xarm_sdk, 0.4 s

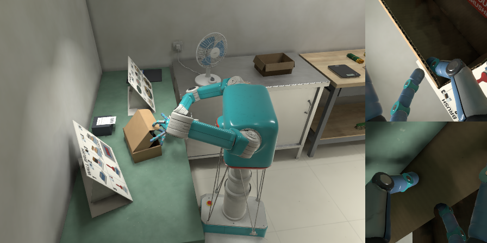R 524 -18 45, 69 39 -60, 54 28 80, 30, tips 0 -22 123, 92 0 112, 0 22 123, -96 0 108. L 497 64 182, 95 -19 -23, -26 -14 -96, 8, tips 0 9 124, 96 0 109, 0 -12 123, -96 0 109. Base. Camera 220 1138 1045, 9 -79 -60, -99 -10 -2
right.set_servo_cartesian([524.3, -18.1, 45.2, 127.2, -0.9, 118.5])
right.set_gripper_position(203)
right.move_thumb(0.0, -21.7, 123.2)
right.move_index(91.8, 0.0, 112.4)
right.move_middle(0.0, 21.8, 123.2)
right.move_ring(-96.4, 0.0, 108.3)
left.set_servo_cartesian([496.6, 64.4, 182.2, -103.6, -10.6, -98.7])
left.set_gripper_position(51)
left.move_thumb(0.0, 8.9, 123.8)
left.move_index(96.0, 0.0, 108.7)
left.move_middle(0.0, -12.1, 123.3)
left.move_ring(-96.0, 0.0, 108.6)
base.move(0.0, 0.0, 0.0)

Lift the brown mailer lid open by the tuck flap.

right.set_servo_cartesian([524.3, -18.3, 45.2, 127.2, -0.9, 118.5])
right.set_gripper_position(204)
right.move_thumb(0.0, -21.4, 123.2)
right.move_index(95.8, 0.0, 108.4)
right.move_middle(0.0, 21.6, 123.6)
right.move_ring(-95.8, 0.0, 108.2)
left.set_servo_cartesian([502.9, 67.5, 194.2, -103.5, -10.7, -98.7])
left.set_gripper_position(8)
left.move_thumb(0.0, 9.5, 122.8)
left.move_index(96.5, 0.0, 108.0)
left.move_middle(0.0, -3.4, 123.4)
left.move_ring(-96.7, 0.0, 108.9)
